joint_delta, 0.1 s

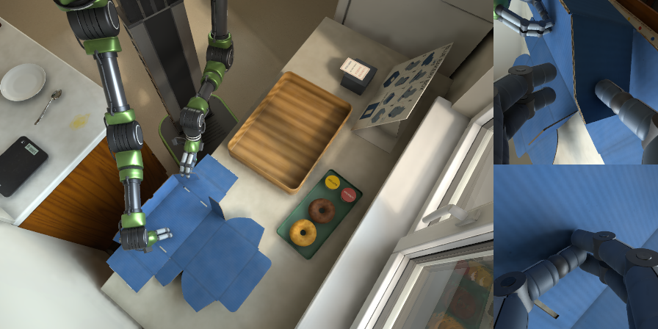R joints 26 42 41 -10 -87 -106, 615 -433 814, 0 54 -84, 21 83 52, 0, tips 0 0 142, 12 5 147, -12 9 146. L joints -50 9 95 0 -85 1, 466 -231 883, 57 -65 -50, -33 38 -87, 33, tips 0 26 146, 12 -24 147, -12 -24 147. Torso joints 630. Base. Camera 999 -258 2120, -32 18 -93, 56 83 -3

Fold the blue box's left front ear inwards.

R497504472493511505500t500498501i500496498m500491499 L501568417499515500501t500500500i500499500m500499500 T499 B500500500
